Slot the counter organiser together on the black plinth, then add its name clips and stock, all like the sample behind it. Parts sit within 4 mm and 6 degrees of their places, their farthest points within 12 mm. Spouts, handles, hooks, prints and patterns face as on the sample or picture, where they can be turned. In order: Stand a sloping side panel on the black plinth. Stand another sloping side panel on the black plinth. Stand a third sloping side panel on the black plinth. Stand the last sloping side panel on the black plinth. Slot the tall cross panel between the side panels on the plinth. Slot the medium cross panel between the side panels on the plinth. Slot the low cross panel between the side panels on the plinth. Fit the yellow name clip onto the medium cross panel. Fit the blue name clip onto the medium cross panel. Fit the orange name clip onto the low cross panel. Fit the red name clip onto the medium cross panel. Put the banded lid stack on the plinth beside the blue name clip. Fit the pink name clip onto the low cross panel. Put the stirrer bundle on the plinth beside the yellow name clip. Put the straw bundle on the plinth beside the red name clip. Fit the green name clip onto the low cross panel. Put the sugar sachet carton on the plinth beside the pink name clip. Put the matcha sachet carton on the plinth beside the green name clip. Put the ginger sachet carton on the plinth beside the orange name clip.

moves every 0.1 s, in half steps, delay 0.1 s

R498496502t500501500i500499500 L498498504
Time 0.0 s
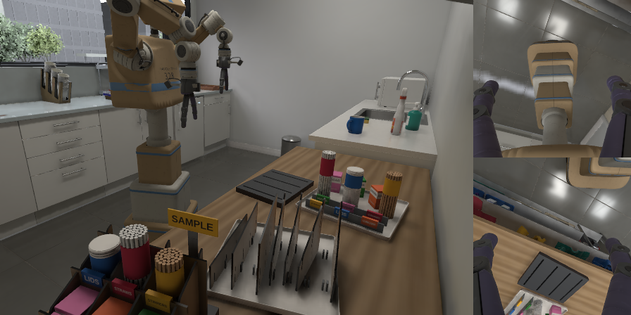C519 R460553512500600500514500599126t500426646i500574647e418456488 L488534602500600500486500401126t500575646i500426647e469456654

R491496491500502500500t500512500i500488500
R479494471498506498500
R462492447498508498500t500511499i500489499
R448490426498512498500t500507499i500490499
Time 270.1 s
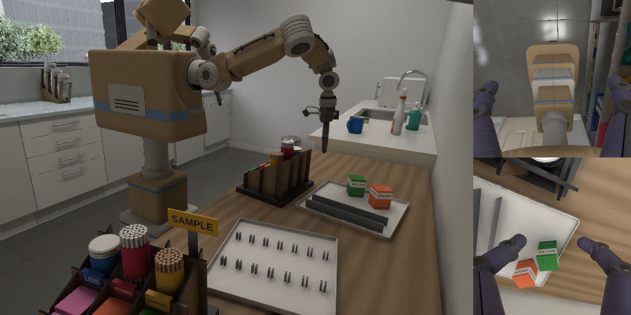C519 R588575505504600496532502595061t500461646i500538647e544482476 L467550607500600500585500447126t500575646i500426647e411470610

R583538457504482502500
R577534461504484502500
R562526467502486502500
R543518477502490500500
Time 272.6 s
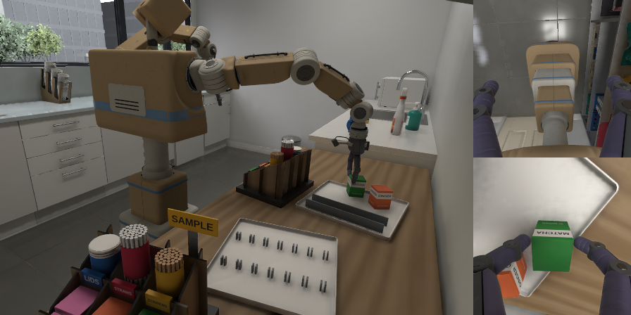C519 R610598494501600499517500599050t500466646i500533647e554503491 L467550607500600500585500447126t500575646i500426647e411470610

Rt500502499i500496499
Rt500505498i500491498
Rt500509498i500486497
hold
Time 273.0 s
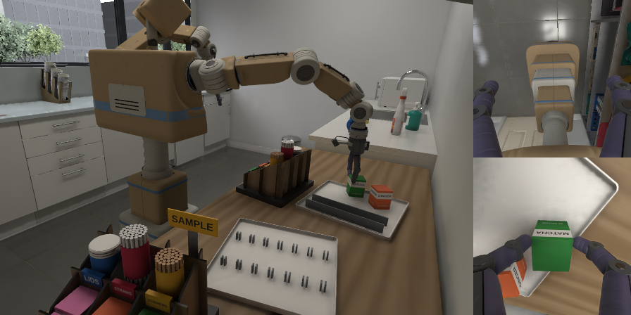C519 R610598494501600499517500599047t500468646i500532647e554503491 L467550607500600500585500447126t500575646i500426647e411470610

R494494499t500510498i500486497
R494484499
R496472500
R496458498
R494448499
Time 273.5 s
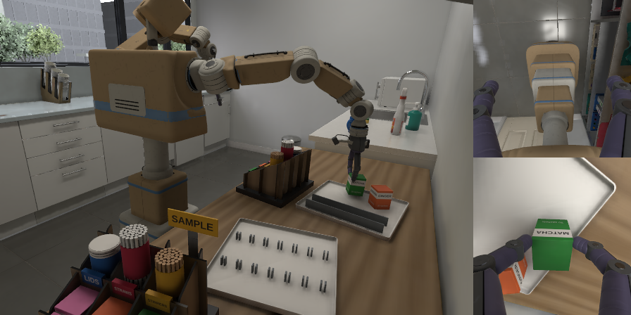C519 R610596494501600499517500599045t500469646i500531646e554501491 L467550607500600500585500447126t500575646i500426647e411470610

R494448499
R496456500
R496472500
hold
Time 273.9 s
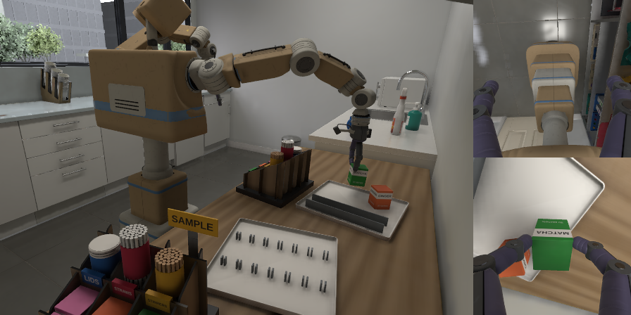C519 R610586494501600500517500599045t500469646i500531646e553496491 L467550607500600500585500447126t500575646i500426647e411470610

R494494497
hold
hold
hold
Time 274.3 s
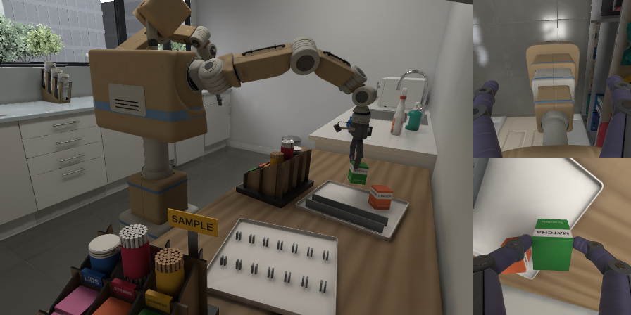C519 R610585494501600499517500599045t500469646i500531646e553495491 L467550607500600500585500447126t500575646i500426647e411470610

hold
R494496501
hold
hold
hold
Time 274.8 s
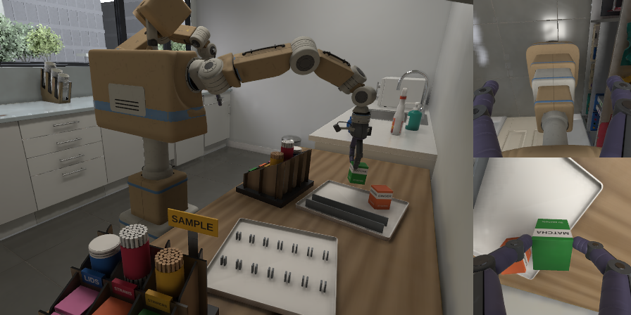C519 R610585494501600499517500599045t500469646i500531646e553495491 L467550607500600500585500447126t500575646i500426647e411470610

B497503500
B488510500
B476519500
B466528500
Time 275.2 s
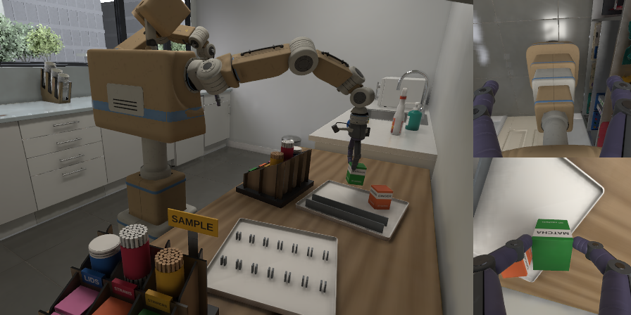C519 R606586493500600499517501599045t500469646i500531646e550495490 L464550606499600500585501447126t500575646i500426647e408470609

B460533500
B458534500
R496498500500500500500 B463530500
B471524500
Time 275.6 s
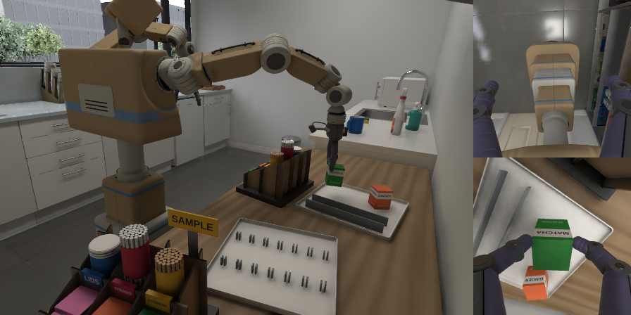C519 R583584486501600500517500599045t500469646i500531646e530495482 L441549598500600500585500447126t500575646i500426647e388470603

B482514500
hold
hold
hold
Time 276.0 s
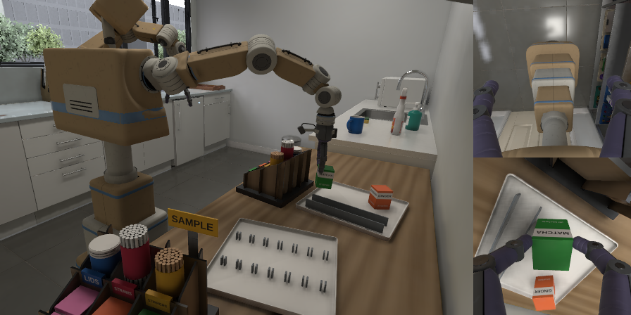C519 R576585483501600500517500599045t500469646i500531646e520496480 L434550595500600500585500447126t500575646i500426647e379471598

hold
hold
R490492497
hold
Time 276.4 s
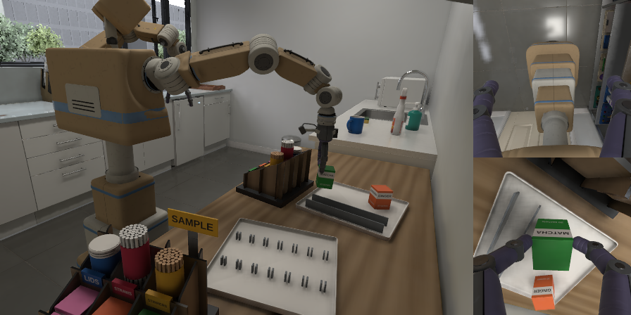C519 R577585483501600500517500599045t500469646i500531646e520495479 L434550596500600500585500447126t500575646i500426647e378470599

hold
hold
hold
R486474502500502500500
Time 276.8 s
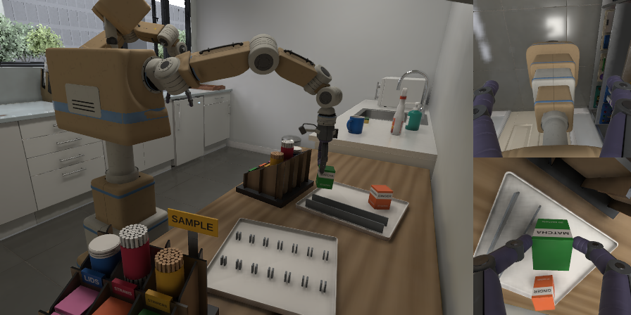C519 R577585483501600500517500599045t500469646i500531646e520495479 L435550596500600500585500447126t500575646i500426647e379470599

R475448505500504498500
R465424510498508498500
R454408513496512498500
R450400514496512498500
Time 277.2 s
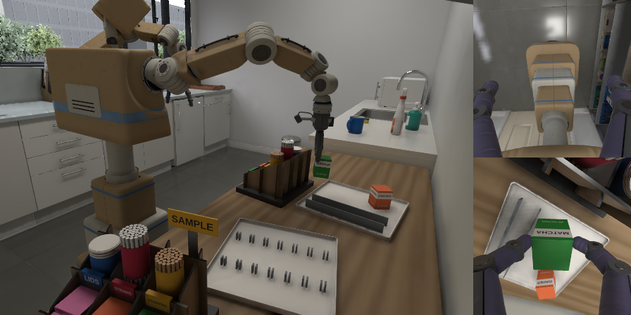C519 R572573485502600499521501598045t500469646i500531646e517488476 L434550595500600500585500447126t500575646i500426647e378470599

R448398514498512498500
R448398514498512498500e460436497
R446406514498514500500e457436507
R439428519496516500500e460448499
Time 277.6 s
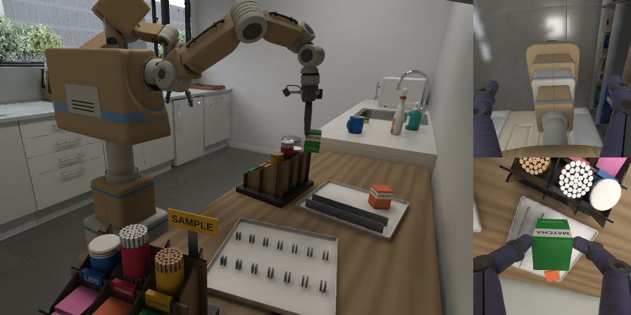C519 R562552488505600497530501595045t500469646i500531646e508474470 L434550595500600500585500447126t500575646i500426647e379471598

R429450524496518498500e459458487
R412474528496522496500e461472473
R398490532497526494500e468486464
R393500536499526494500e469486474
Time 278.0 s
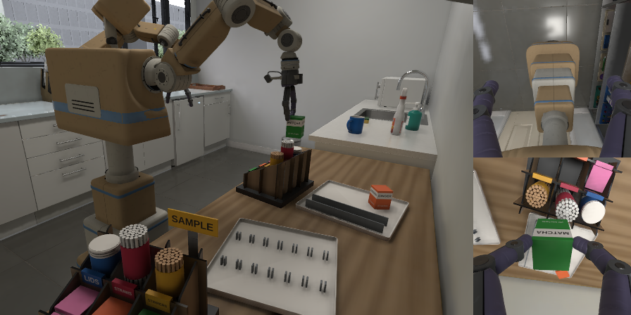C519 R545543494508599493544502590045t500469646i500531646e498464465 L434550595500600500585500447126t500575646i500426647e379470598

R393508536499526494500e471482489
R406526531499524494500e490492499
R425546525498520496500
R450574516500512500500
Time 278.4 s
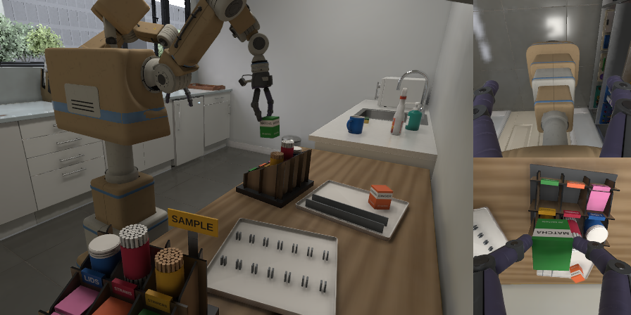C519 R525548500514599490560500580045t500469646i500531646e492461461 L434550596500600500585500447126t500575646i500426647e379470598

R473588509502506500500
R486576502
R492552501
R494526501500500500500
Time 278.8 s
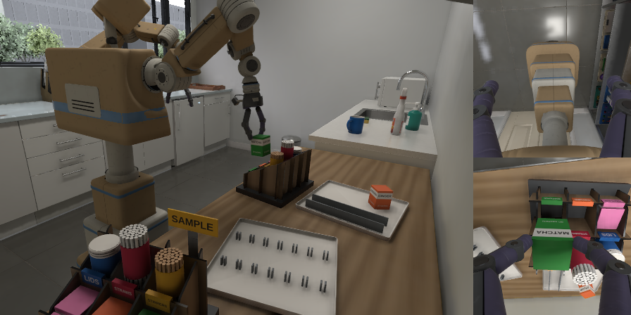C519 R520565502513599489563500577045t500469646i500531646e500468464 L435550595500600500585500447126t500575646i500426647e379470598

hold
hold
hold
hold
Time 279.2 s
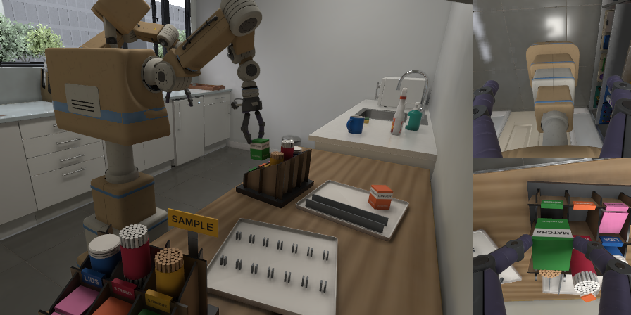C519 R520567502513599489563500577045t500469646i500531646e503470465 L434550596500600500585500447126t500575646i500426647e379470598

hold
R498496498
hold
hold
R498498500
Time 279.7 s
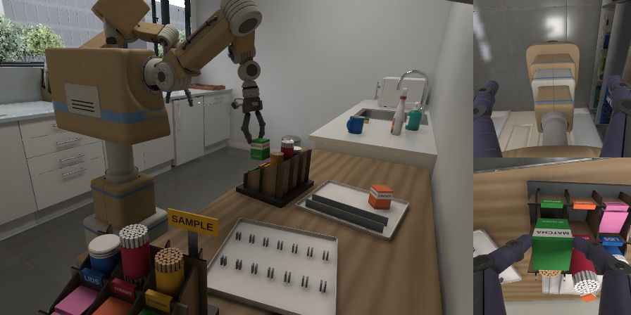C519 R520567502513599489563500577045t500469646i500531646e503470464 L434550595500600500585500447126t500575646i500426647e379470598

hold
hold
R496514498
R494530497
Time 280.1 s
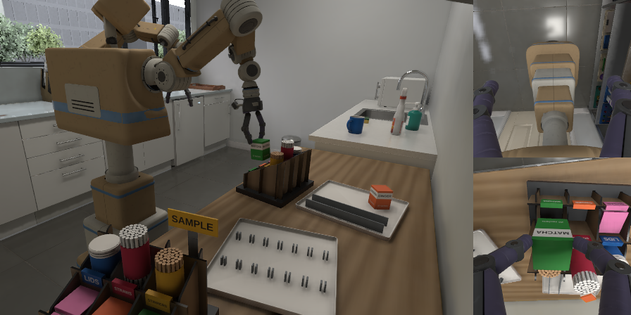C519 R520567502513599489563500577045t500469646i500531646e503470465 L434550595500600500585500447126t500575646i500426647e379470598

R496536496498500498500
R500538496
R500536496
R498534496
